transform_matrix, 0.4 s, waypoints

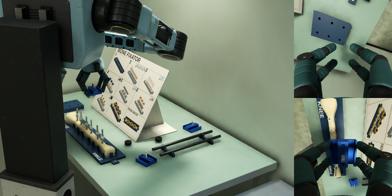R 295 12 190, 6 8 -100, 78 -62 0, 47, tips 19 -31 131, 19 32 131, -19 32 131, -19 -32 131. L 422 279 140, 0 0 -100, -95 30 0, 24, tips 19 20 131, 19 -20 131, -19 -19 131, -19 20 131. Base. Camera -1110 -796 795, 86 36 -37, 38 -92 0
right matrix: 0.621 0.781 0.062 0.295 0.778 -0.624 0.076 0.012 0.098 0.001 -0.995 0.190; gripper: 0.047; thumb: 0.019 -0.031 0.131; index: 0.019 0.032 0.131; middle: -0.019 0.032 0.131; ring: -0.019 -0.032 0.131
left matrix: -0.303 -0.953 0.003 0.422 -0.953 0.303 -0.005 0.279 0.003 -0.004 -1.000 0.140; gripper: 0.024; thumb: 0.019 0.020 0.131; index: 0.019 -0.020 0.131; middle: -0.019 -0.019 0.131; ring: -0.019 0.020 0.131
base: 0.000 0.000 0.000

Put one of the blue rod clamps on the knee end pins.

right matrix: 0.583 0.810 0.061 0.264 0.805 -0.587 0.087 0.047 0.107 -0.002 -0.994 0.126; gripper: 0.031; thumb: 0.019 -0.023 0.130; index: 0.019 0.019 0.128; middle: -0.019 0.019 0.129; ring: -0.019 -0.020 0.129
left matrix: -0.303 -0.953 0.003 0.422 -0.953 0.303 -0.004 0.279 0.003 -0.004 -1.000 0.140; gripper: 0.025
